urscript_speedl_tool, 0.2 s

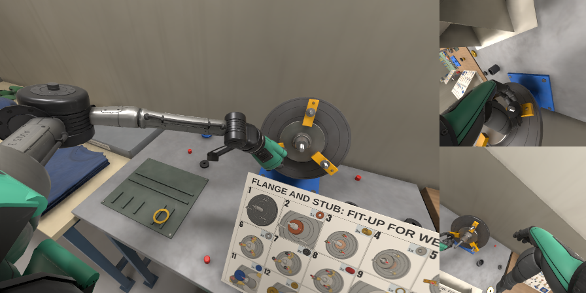R 336 -19 267, 0 100 0, 43 0 90, 96, tips 15 -12 123, 21 106 124, 4 106 125, -13 107 122, -28 104 102. L 154 399 444, 38 42 82, -56 -60 57, 31, tips 16 -24 124, 24 -68 125, 6 -71 125, -10 -40 61, -20 -39 55. Base. Head 26 39. Camera 575, -1 65 76, 100 1 0

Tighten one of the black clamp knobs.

speedl(in_tool([0.000, 0.000, 0.000, 0.00, 0.00, 0.00]), a=5) # right
rq_move(0) # right
set_thumb([0.000, 0.000, 0.000]) # right
set_index([0.000, 0.000, 0.000]) # right
set_middle([0.000, 0.000, 0.000]) # right
set_ring([0.000, 0.000, 0.000]) # right
set_little([0.000, 0.000, 0.000]) # right
speedl(in_tool([0.000, 0.000, 0.000, 0.00, 0.00, 0.00]), a=5) # left
rq_move(213) # left
set_thumb([-0.003, 0.012, 0.005]) # left
set_index([0.000, -0.005, 0.000]) # left
set_middle([0.000, -0.005, 0.000]) # left
set_ring([0.001, 0.000, -0.016]) # left
set_little([-0.003, 0.001, -0.008]) # left
set_base([0.000, 0.000, 0.00])
set_head([0.00, 0.00])
